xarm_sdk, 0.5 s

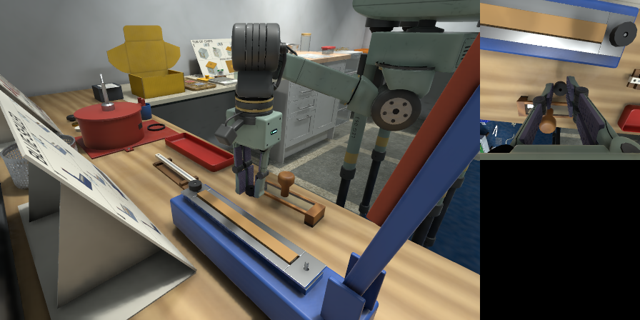R 684 -51 886, 0 0 -100, 18 -98 0, 23. Base. Camera 979 268 1161, -57 -69 -46, -77 64 0
arm.set_servo_cartesian([684.4, -50.8, 885.7, 179.8, 0.0, 10.2])
arm.set_gripper_position(160)
base.move(0.0, 0.0, 0.0)

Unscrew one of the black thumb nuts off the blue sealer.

arm.set_servo_cartesian([679.6, -62.8, 826.5, 179.9, 0.0, 2.7])
arm.set_gripper_position(133)
base.move(0.1, -0.1, 0.0)
